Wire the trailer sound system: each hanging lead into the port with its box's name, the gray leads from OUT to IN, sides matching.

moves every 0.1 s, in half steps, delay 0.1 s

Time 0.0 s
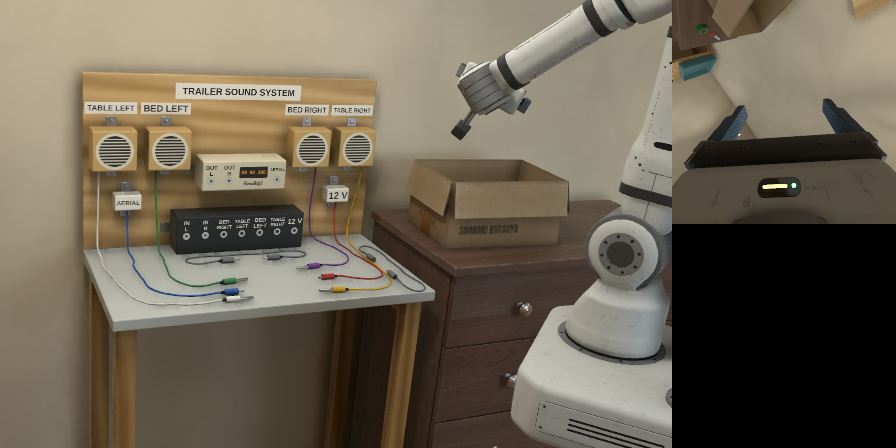C518 R579550645528512595411465530110e627492546

hold
B502500500
B508500500
B517500500
B526500500
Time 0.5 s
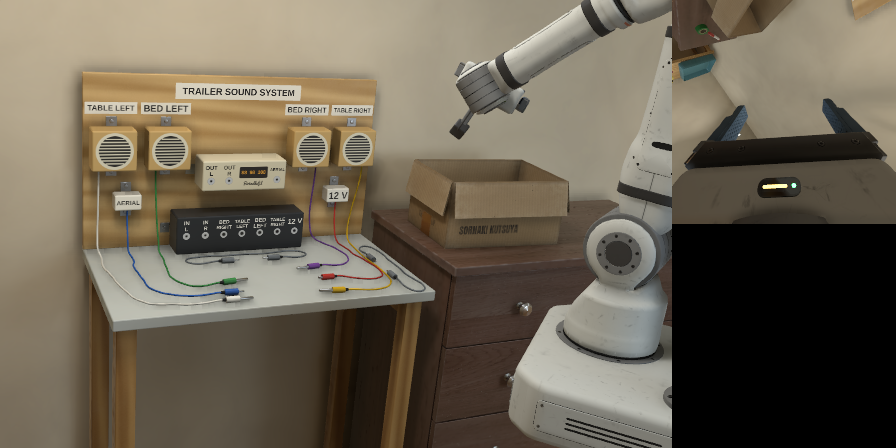C518 R577550646528511595411465530110e626492547

B534500500
B541500500
B546500500
B551500499
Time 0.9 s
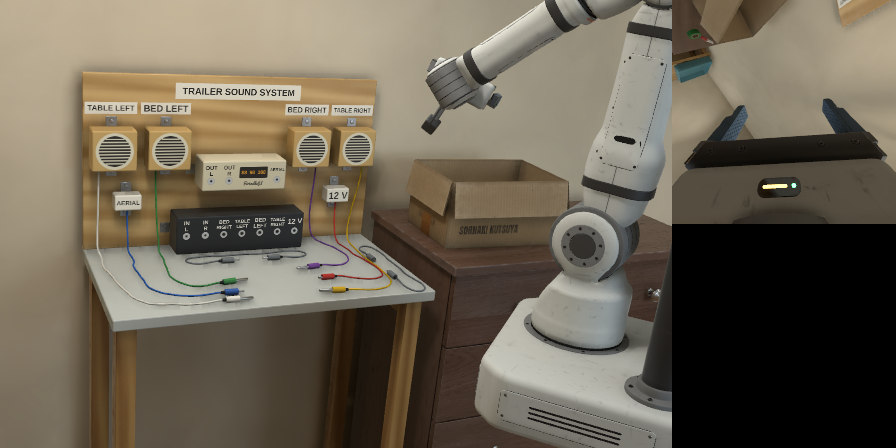C518 R564550652528512595411465530110e614492552

B554500499
B555500499
B555500499
B553500499
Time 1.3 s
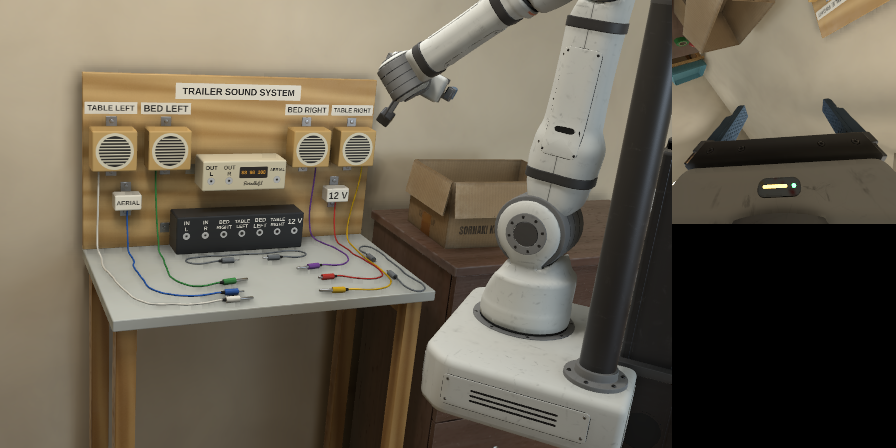C518 R544550661528512595411465530110e595492561

B550500499
B544500499
B538500499
B531500499
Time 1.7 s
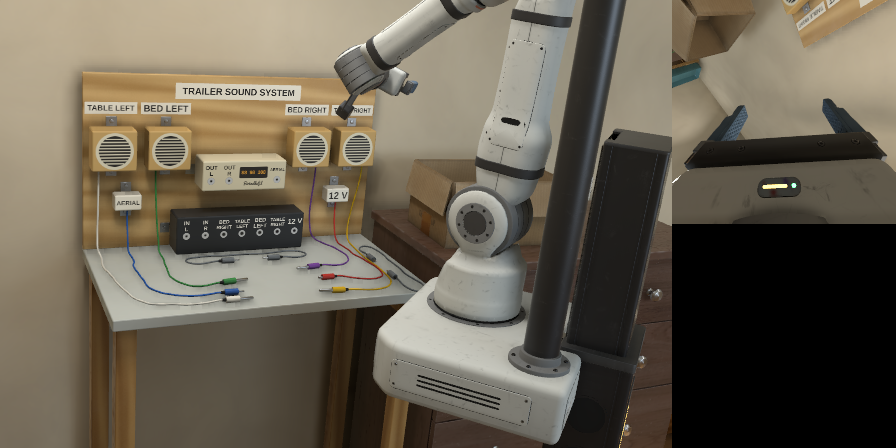C518 R527550669528512595411465530110e577492569

B523500499
B514500499
hold
hold
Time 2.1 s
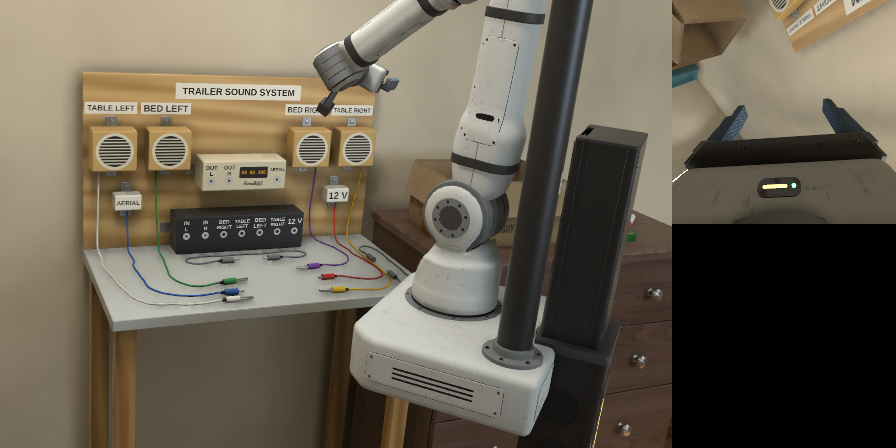C518 R519550672528512595411465530110e568492573

hold
hold
B500500500
R500498500501500502500
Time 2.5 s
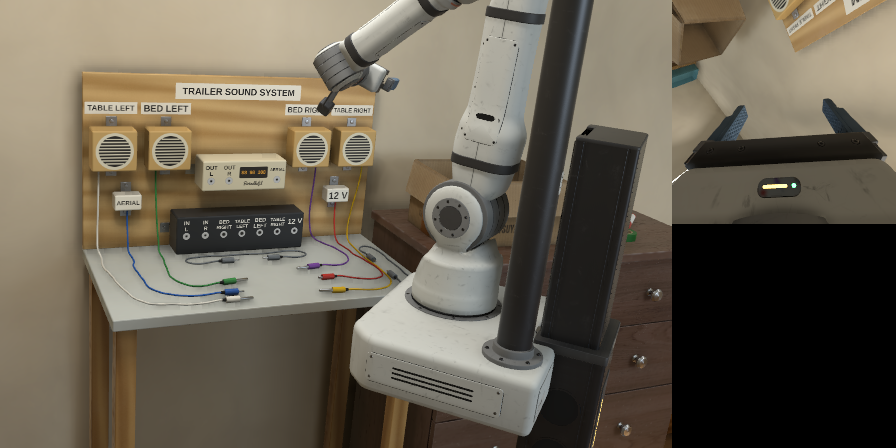C518 R519550672528512595411465530110e568492573

R494496502502502508500
R487490504503506518500
R479486507506508532500
R471480509509512543500
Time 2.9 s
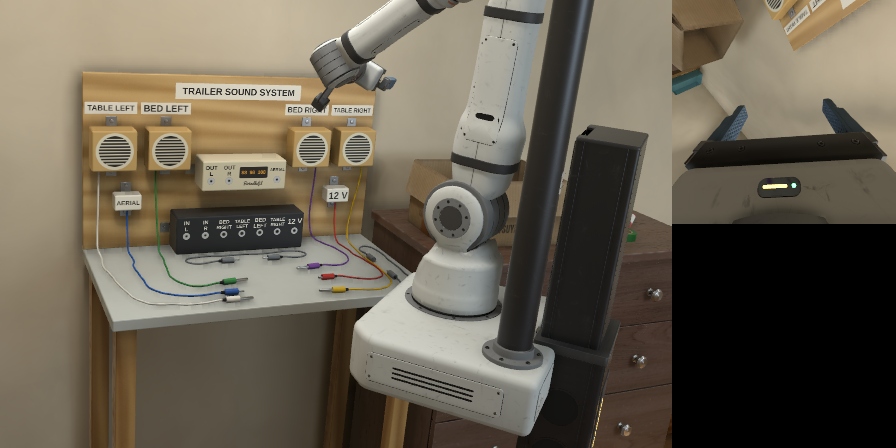C518 R518549673529512595415458532110e567492574

R465476509512514553500
R457474509515518560500
R448472508516520571500
R441470506518524578500
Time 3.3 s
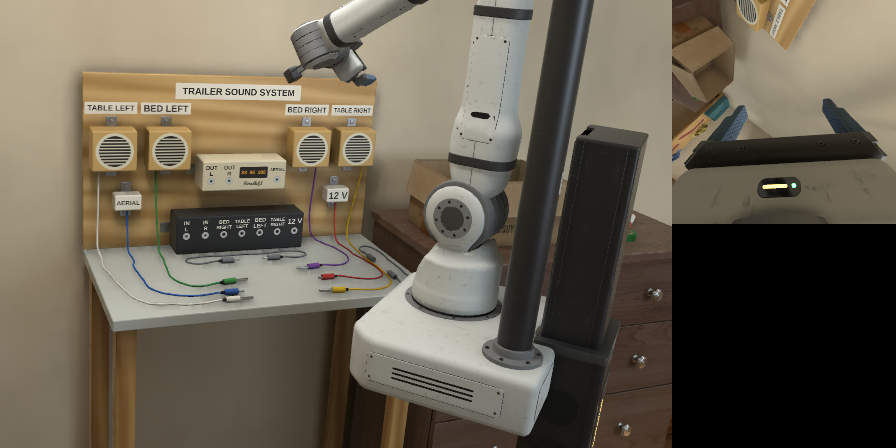C518 R510544674534517593441427535110e562491577

R434472502518526584500
R428474497519528588500
R424474492518530591500
R421476487518534591500
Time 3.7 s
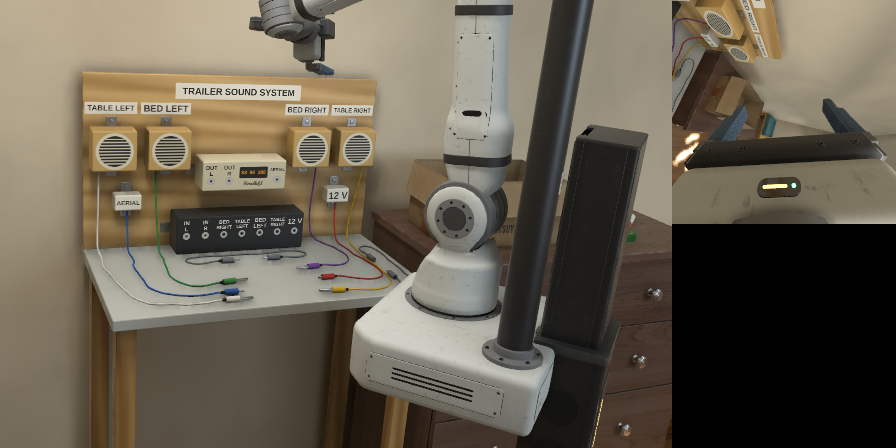C518 R497538674537528589500405530110e554491582

R417480482516536591500
R414484479516538591500
R414486472513540588500
R417488469509540583500
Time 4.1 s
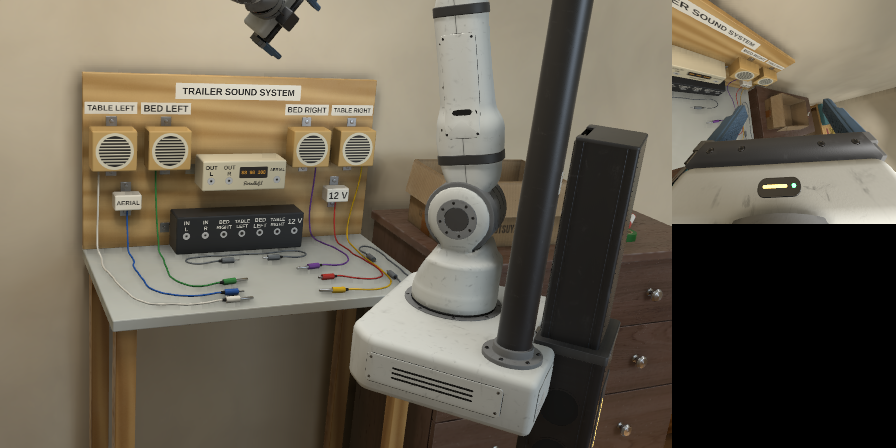C518 R480535670537543582563423512110e544493586

R418490467507538577500
R424490465505536570500
R430492463503534562500
R439494465502532554500
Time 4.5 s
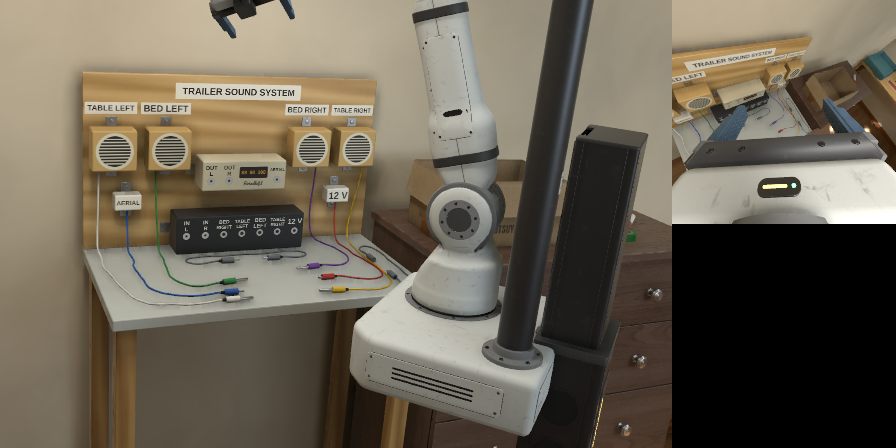C518 R464532663531559575593465488110e534495588

R446494469500528546500
R456494474499524536500
R466496479498518528500
R477498486500512519500
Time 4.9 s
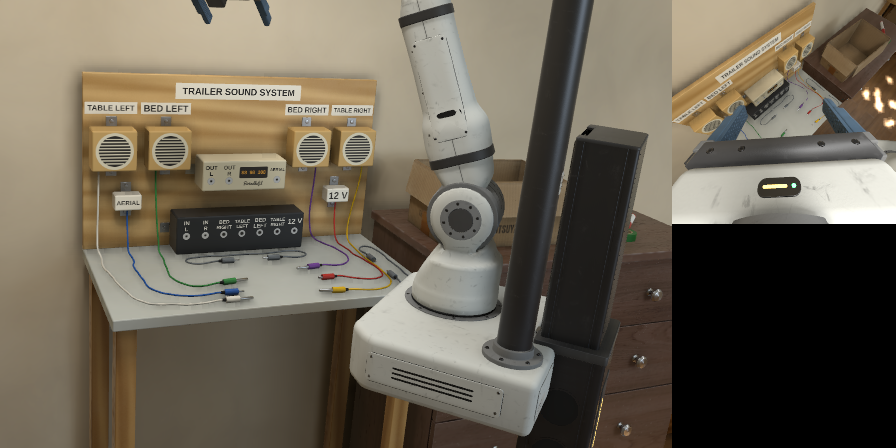C518 R453531656526568569595494470110e527497589

R489498493
hold
R500500500500500500500
hold
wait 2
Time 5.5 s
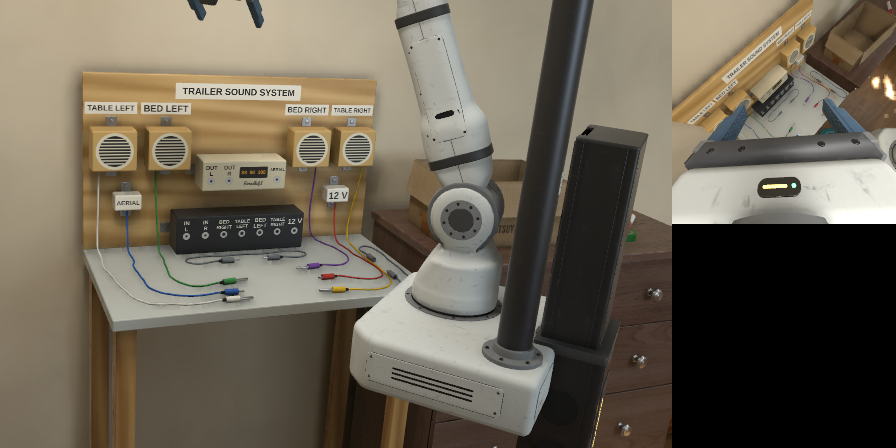C518 R451531655525569568594500466110e525498589

R502502499
R502508499e502508499
R500518500e502518499
R500526500e500530500
R500534500e500536500
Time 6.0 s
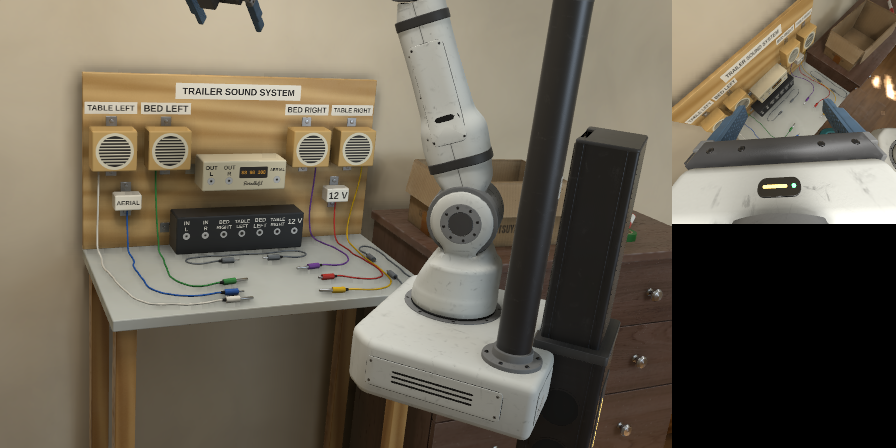C518 R451534655524569568594500466110e526499589

R500542500e500542500
R500548500e502544499
R500556500e502544499
R500550500e502544499
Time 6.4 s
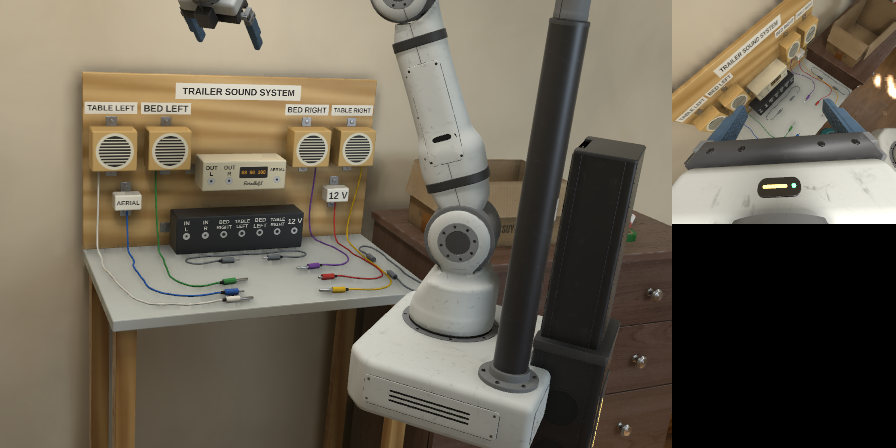C518 R451543655524569568594500466110e526507589

R500546500e502544499
R500542500e500544500
R500544500e502544499
R500544500e502544499
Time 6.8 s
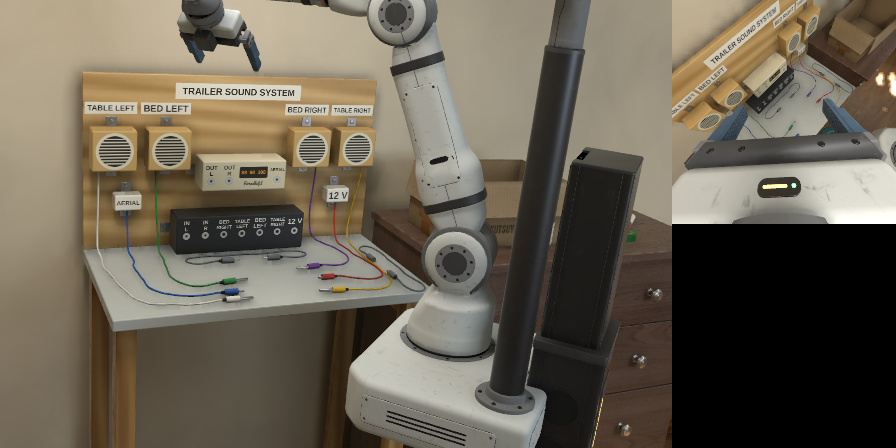C518 R451552655525569568594500466110e526516589

R500542500e502544499
R500544500e502544499
R500542500e500544500
R500542500e500544500
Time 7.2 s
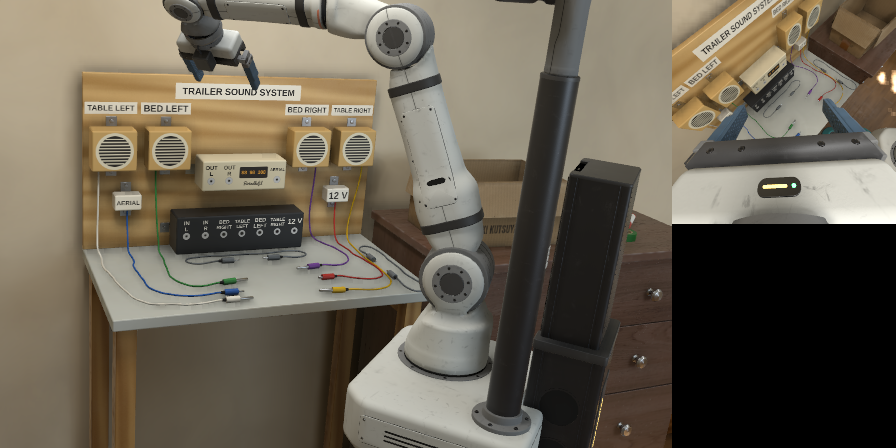C518 R451561655524569568594500466110e526525589

R500540500e500544500
R502544499e502544499
R502544499e502544499
R500542500e500544500
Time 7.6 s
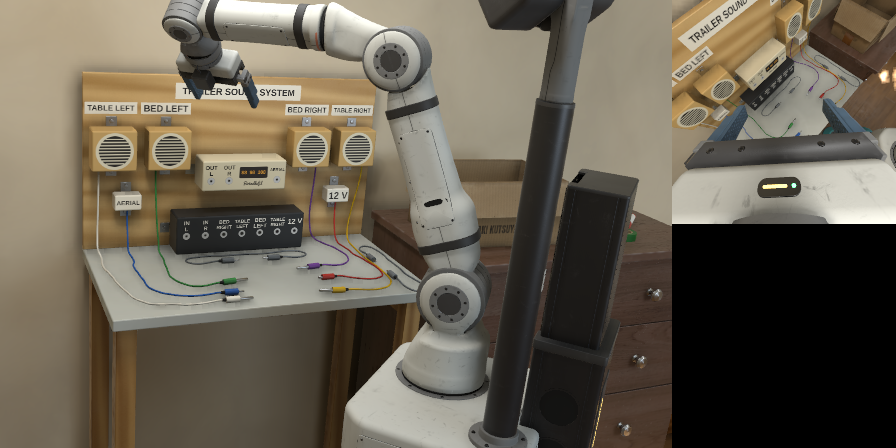C518 R451570655525569568594500466110e526534589

R500540500e500544500
R500544500e500544500
R500544500e500544500
R500546500e500544500
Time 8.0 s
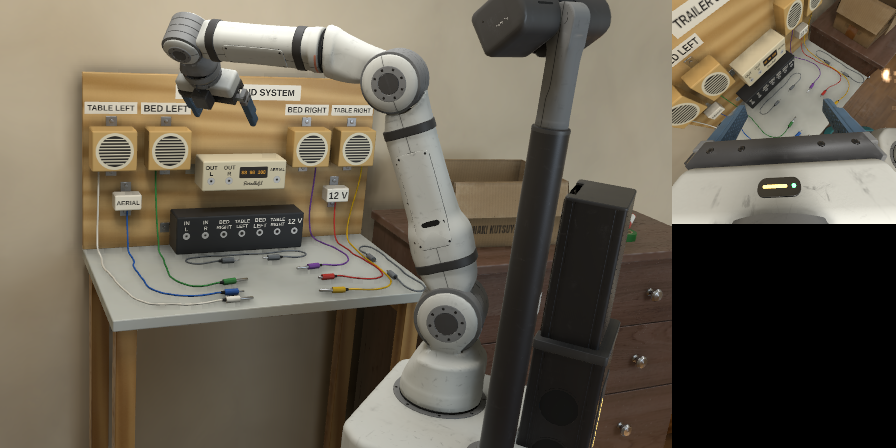C518 R451579655525569568594500466110e526543589

R500544500e500544500
R500544500e502544499
R500542500e500544500
R500544500e500544500
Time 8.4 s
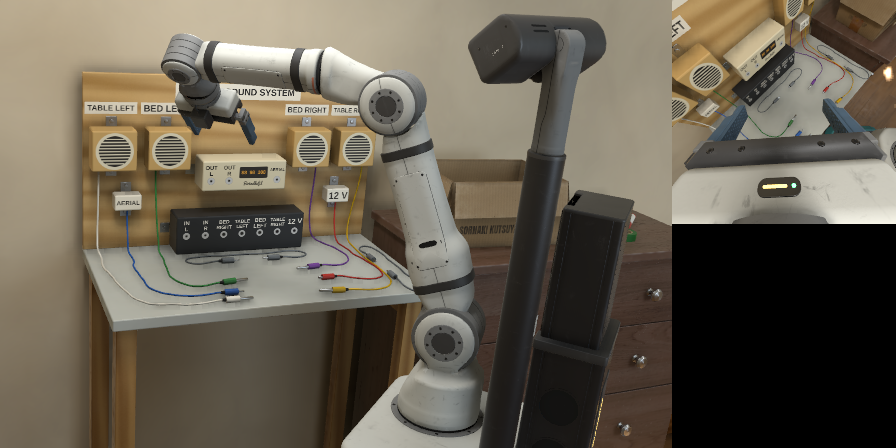C518 R451588655524569568594500466110e526552589

R500542500e500544500
R500540500e500544500
R500540500e502544499
R500544500e502544499
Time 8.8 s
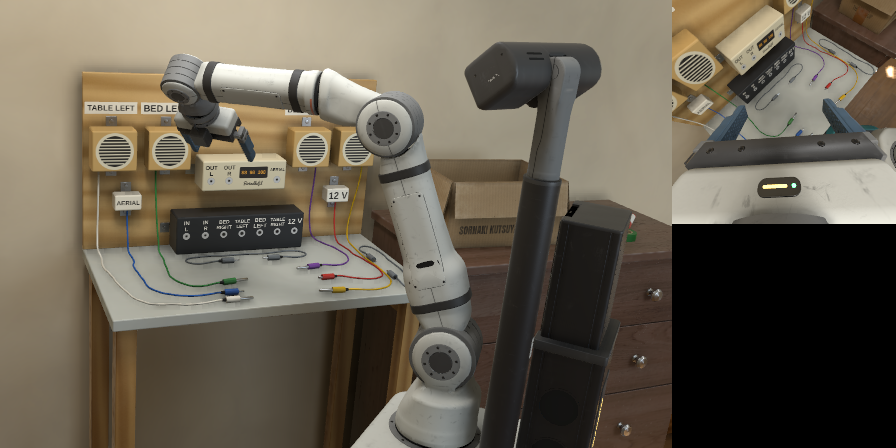C518 R451596655524569568594500466110e526560589

R502544499e502544499
R502546499e502544499
R500542500e500544500
R500538500e500544500
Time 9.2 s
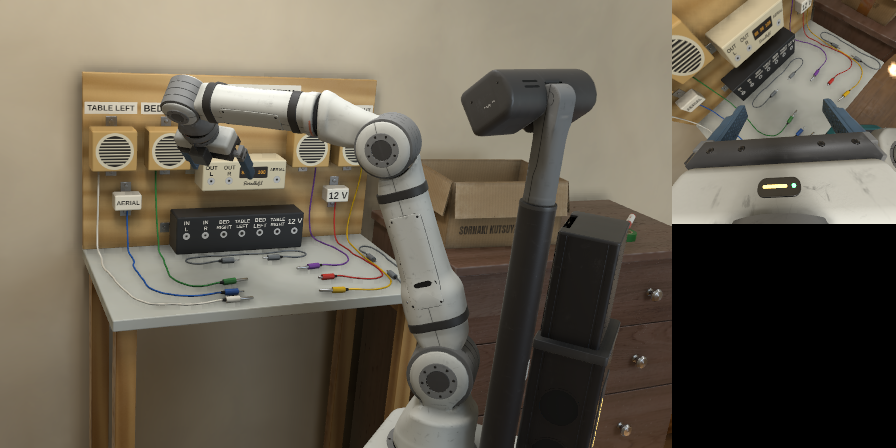C518 R451606655525569568594500466110e526569589

R500528500e500542500
R500520500e500530500
R500510500e500516500
hold
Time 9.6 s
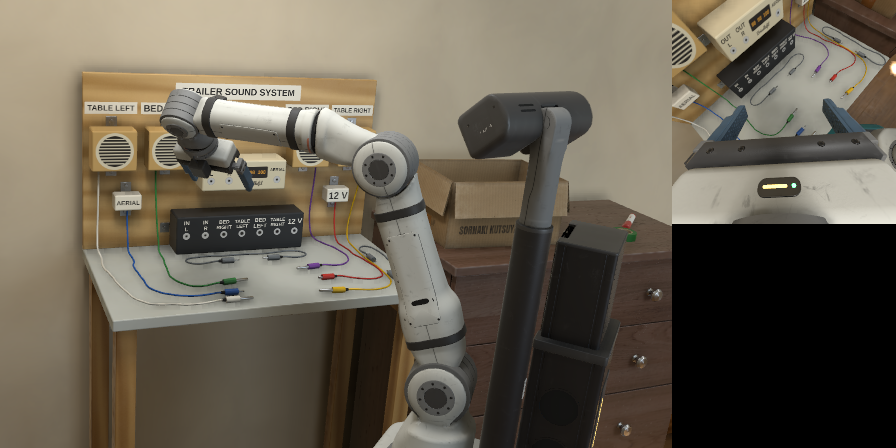C518 R451611655524569568594500466110e526577589

hold
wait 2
R502518514500508500460
R503536529500516500460
R502560546498526501460
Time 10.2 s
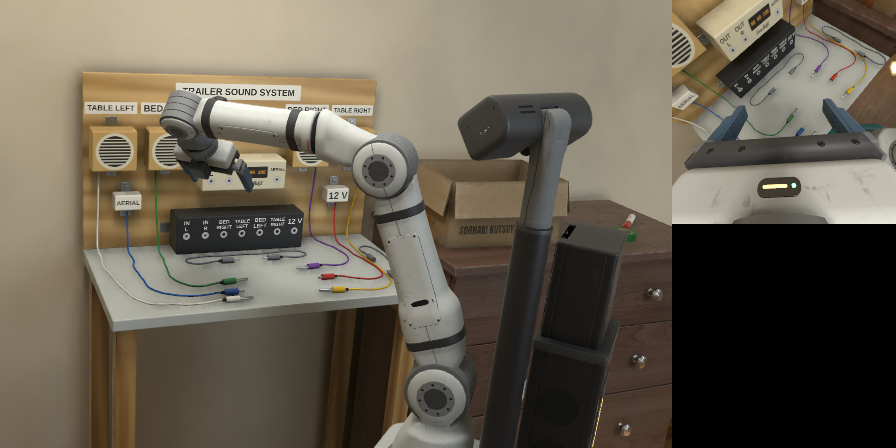C518 R451612655525569567594500465109e525578589

R503570551499534503460
R507576556500538500460
R508578558500538500460
R507578556500538500460
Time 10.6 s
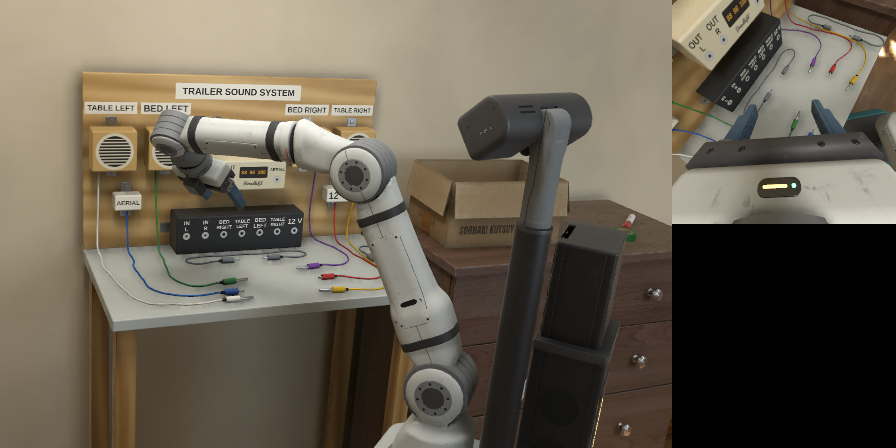C518 R452625665539570560584500445073e516583596

R509578556498538501462
R508576554498538501500
R507572555501536502500
R501568550501530502500
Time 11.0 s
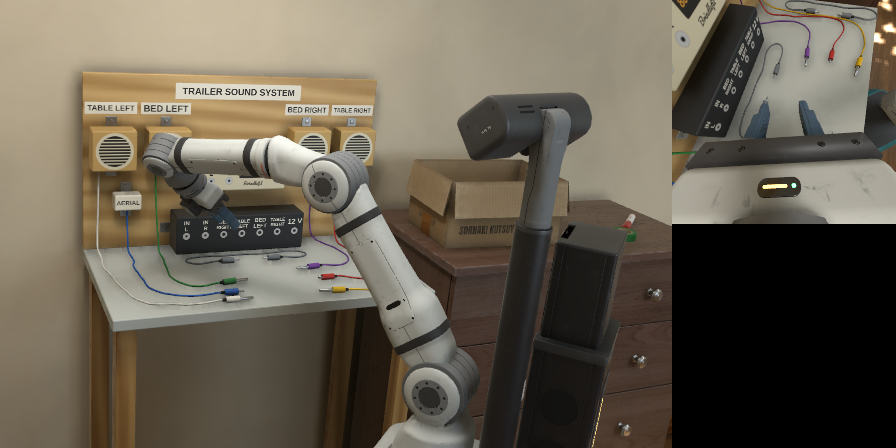C518 R454640677553570547566499425037e505593607

R497560543500524500500
R492546534500518500500
R491534526500512500500
R494518514500506500500
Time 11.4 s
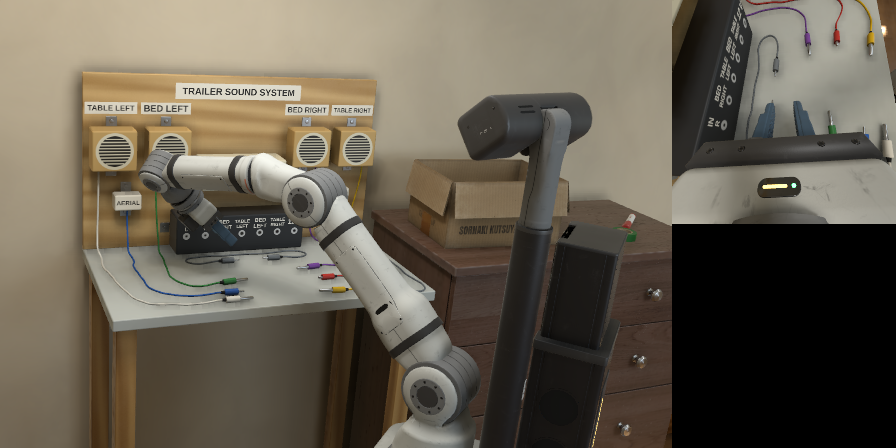C518 R453653686561570536551500414026e497604617

hold
hold
hold
hold
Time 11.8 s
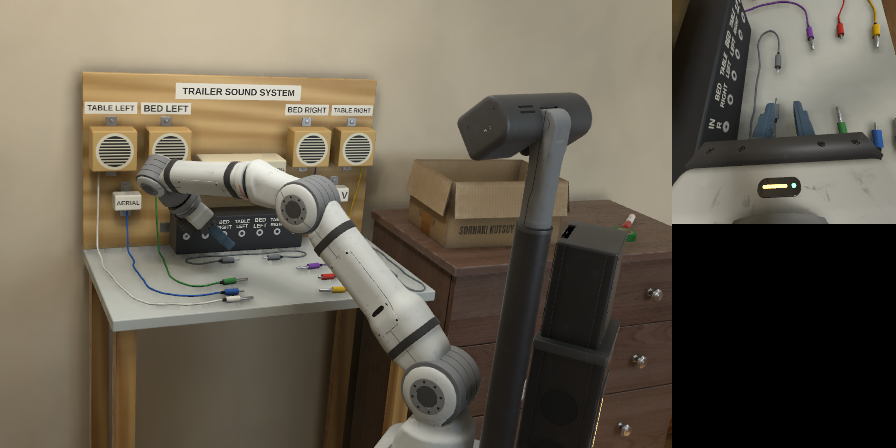C518 R452655687562570535549500413026e495607619

R500516508500502500500
R500530519
R500542525500504500500
R499540523
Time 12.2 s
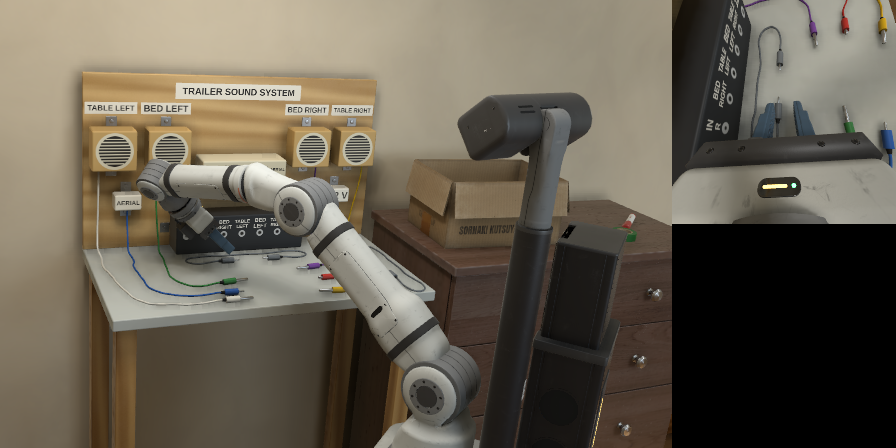C518 R452659690562570534548500412026e494608620

R501538516
R502530508
R503516501
R502506499
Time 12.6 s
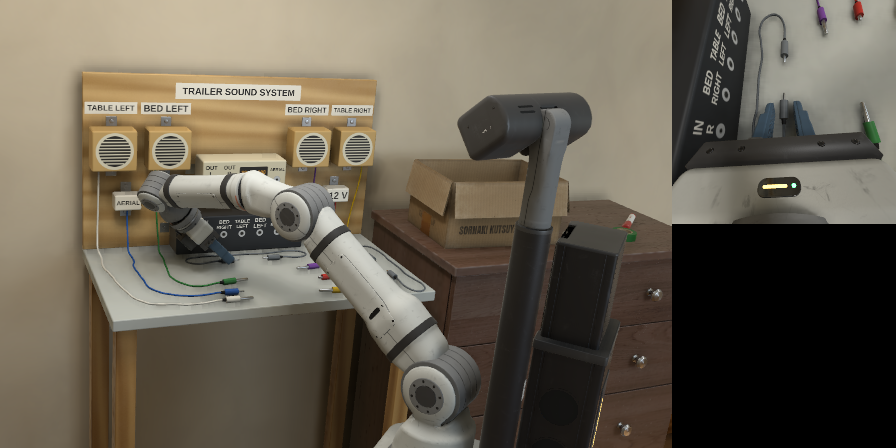C518 R452666692563570533547500412026e492612623

hold
hold
hold
R500500500500500500474
hold
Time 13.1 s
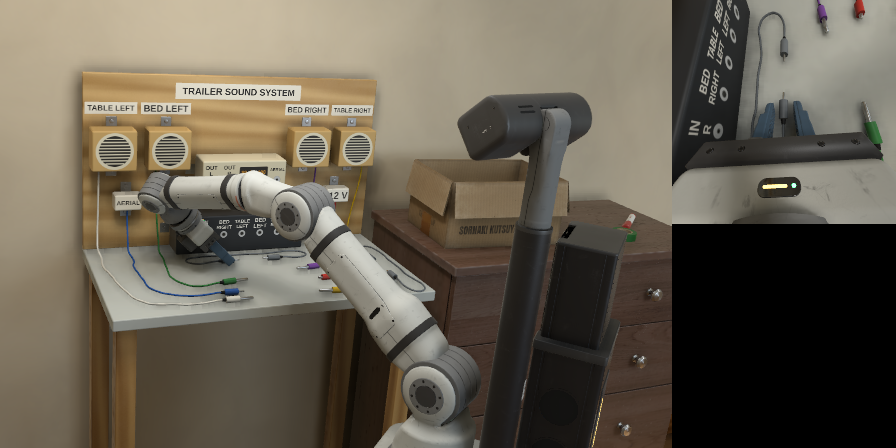C518 R452666692563571533547500412026e492612623

hold
hold
hold
hold
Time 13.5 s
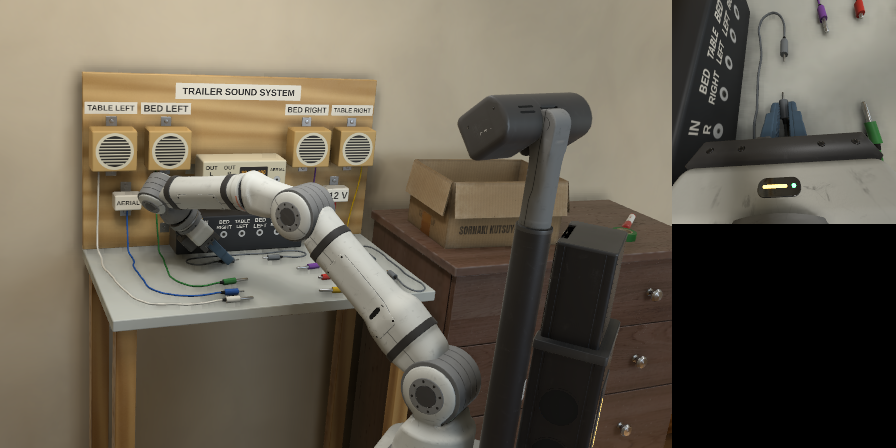C518 R452666692563570533547500412012e492612623

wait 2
R501486497500496500500
R502464493500488500500
R503446489501478502500
R503438489500468500500
R501450489500462500500
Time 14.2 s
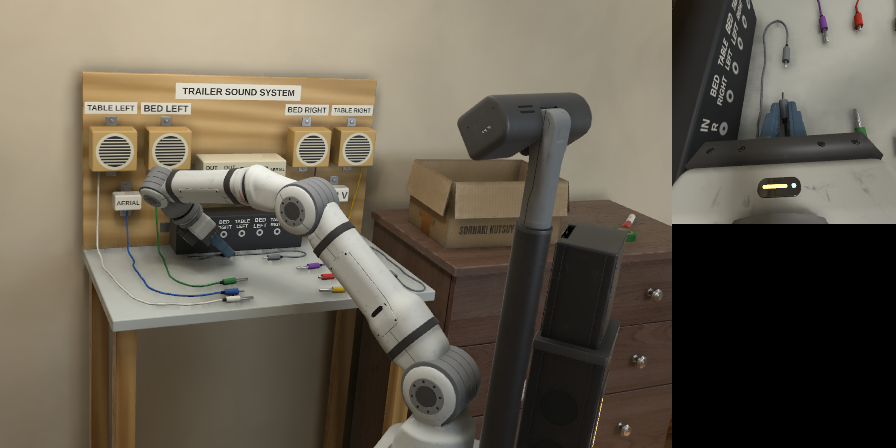C518 R452660691560571538554500416012e495607620

R498470492500460500500
R496486493500460500500
R494492495500460500500
R494494494500458500500
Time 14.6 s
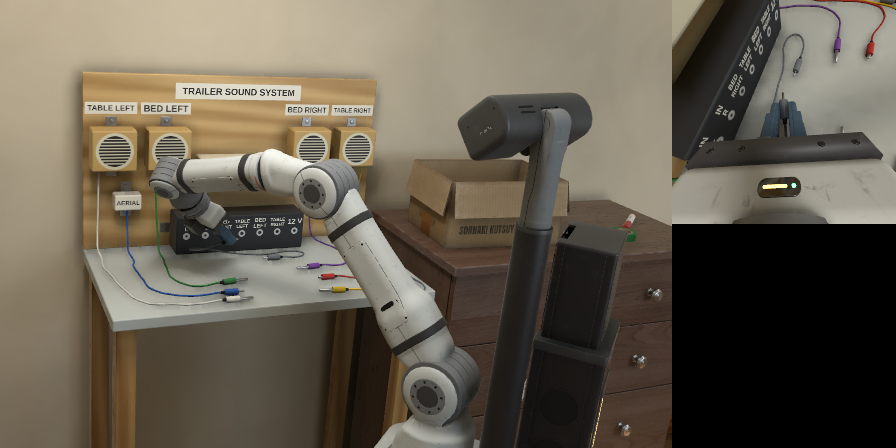C518 R452653690547571553574500433012e503596612

R494494494498458501500
R494494494498460501500
R494494494501460502500
R491496492501460502500
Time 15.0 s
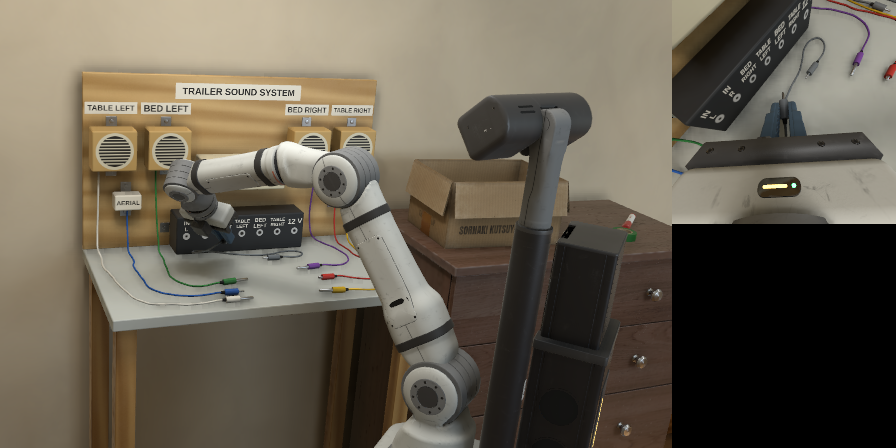C518 R451652689530571563590499457012e511588607

R493494492500458500500
R493494492500460500500
R493494492500460500500
R493494490500460500500
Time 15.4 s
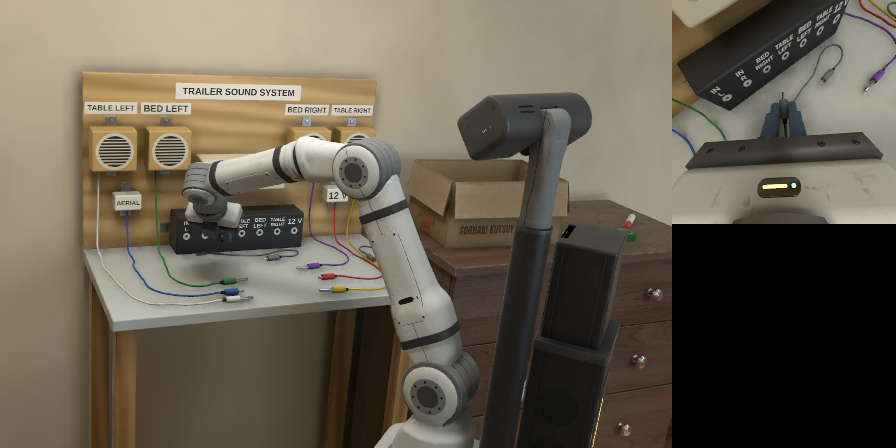C518 R450652687511571570599500484012e520583602

R493494492500458500500
R492496494500460500500
R489500499500460500500
R485510511498462501500
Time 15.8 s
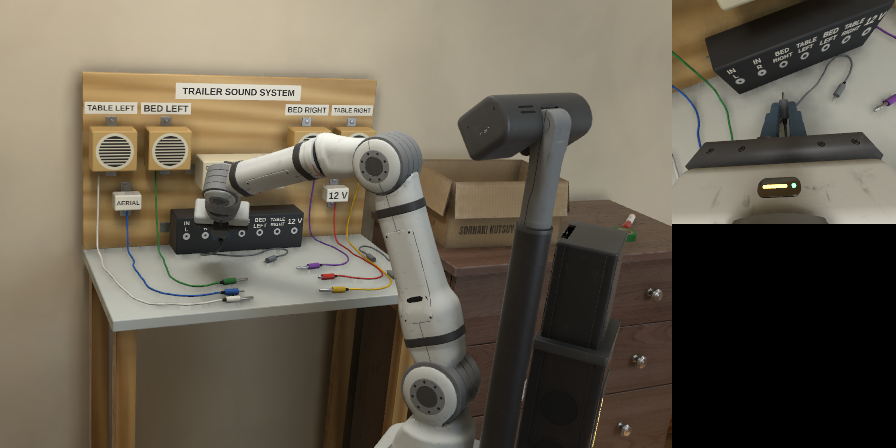C518 R448651685491571570599500513012e528579598

R482520529500466500500
R479528540500474500500
R478528538500480500500
R485516526500488500500
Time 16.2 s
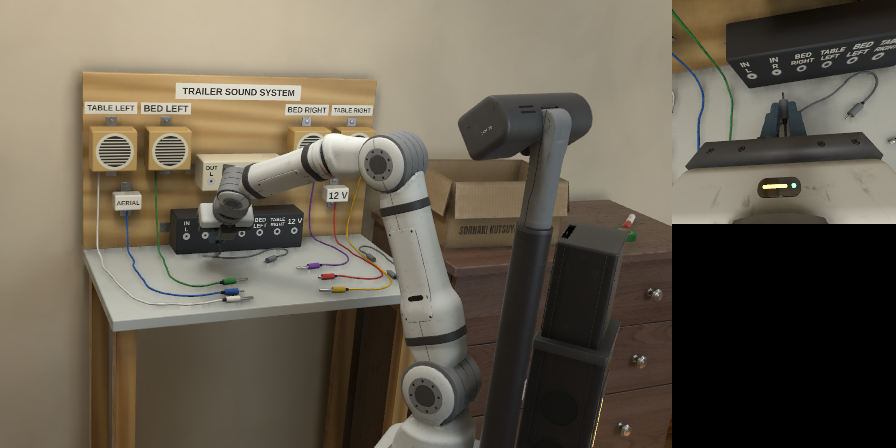C518 R444654690475571566593500536012e529579601

R494508514500494500500
hold
hold
hold
